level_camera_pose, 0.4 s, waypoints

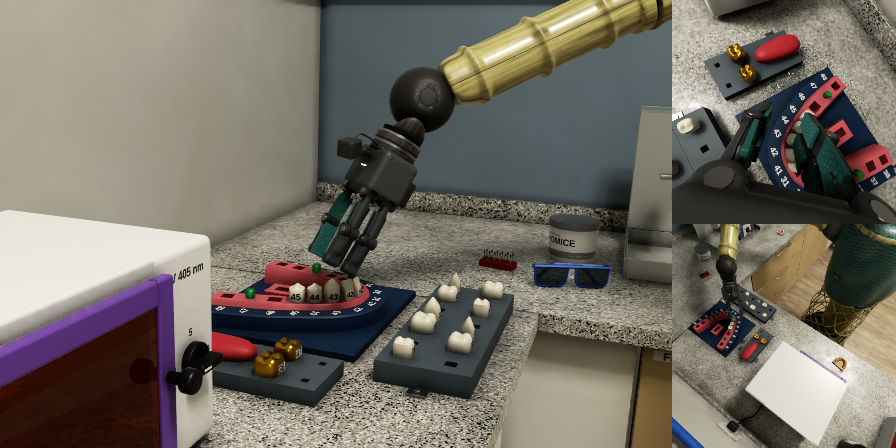R 8 259 948, -47 86 -19, -38 -1 92, 38. Base. Camera 380, 1 23 97, 100 -2 0
R502565487453586481462499592038 B500500500

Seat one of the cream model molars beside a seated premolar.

R522566478471586458418500557038
